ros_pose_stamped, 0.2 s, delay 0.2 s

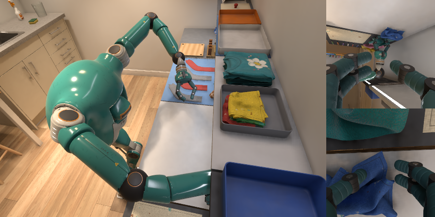R 643 -271 35, 5 -1 -100, -100 0 -5, 39, tips 0 -29 145, 12 27 147, -12 28 146. L 452 157 227, 33 -80 -50, 93 38 0, 26, tips 0 22 145, 12 -21 146, -12 -21 147. Base. Camera 526 -557 877, -20 67 -71, 97 22 -7
right_pose: {position: {x: 0.6427, y: -0.2713, z: 0.0351}, orientation: {x: -0.705, y: 0.708, z: -0.020, w: 0.016}}
right_gripper: {position: 0.0394}
right_thumb: {thumb_x: 0.0000, thumb_y: -0.0286, thumb_z: 0.1451}
right_index: {index_x: 0.0115, index_y: 0.0275, index_z: 0.1467}
right_middle: {middle_x: -0.0115, middle_y: 0.0282, middle_z: 0.1464}
left_pose: {position: {x: 0.4524, y: 0.1567, z: 0.2266}, orientation: {x: 0.484, y: 0.718, z: -0.278, w: 0.417}}
left_gripper: {position: 0.0257}
left_thumb: {thumb_x: 0.0000, thumb_y: 0.0221, thumb_z: 0.1452}
left_index: {index_x: 0.0115, index_y: -0.0207, index_z: 0.1464}
left_middle: {middle_x: -0.0115, middle_y: -0.0206, middle_z: 0.1468}
base: {forward: 0.0000, left: 0.0000, turn_left: 0.000}

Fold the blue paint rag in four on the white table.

right_pose: {position: {x: 0.6447, y: -0.2722, z: 0.0213}, orientation: {x: -0.706, y: 0.709, z: -0.009, w: 0.004}}
right_gripper: {position: 0.0399}
right_index: {index_x: 0.0115, index_y: 0.0274, index_z: 0.1467}
right_middle: {middle_x: -0.0115, middle_y: 0.0284, middle_z: 0.1465}
left_pose: {position: {x: 0.4525, y: 0.1568, z: 0.2264}, orientation: {x: 0.484, y: 0.718, z: -0.278, w: 0.417}}
left_gripper: {position: 0.0259}
left_thumb: {thumb_x: 0.0000, thumb_y: 0.0224, thumb_z: 0.1452}
left_index: {index_x: 0.0115, index_y: -0.0207, index_z: 0.1466}
left_middle: {middle_x: -0.0115, middle_y: -0.0210, middle_z: 0.1469}
